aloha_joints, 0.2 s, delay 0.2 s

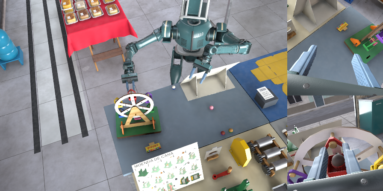R joints 66 58 -46 80 -102 29 -5, 694 -373 360, 95 29 -14, 29 -96 0, 28. L joints 112 27 -82 82 -97 69 32, 608 51 424, 65 -34 -68, -46 -89 0, 68. Torso joints 335. Base. Camera 1666 19 1631, -58 -18 -79, -19 98 -9
[1.954, 0.477, -1.438, 1.435, -1.687, 1.200, 0.564, 0.62, 1.154, 1.009, -0.801, 1.399, -1.782, 0.500, -0.087, 0.26, 0.335, 0.000, 0.000, 0.000]

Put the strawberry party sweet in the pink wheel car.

[1.954, 0.477, -1.438, 1.435, -1.687, 1.200, 0.563, 0.62, 1.158, 1.001, -0.802, 1.388, -1.781, 0.502, -0.095, 0.20, 0.335, 0.000, 0.000, 0.000]
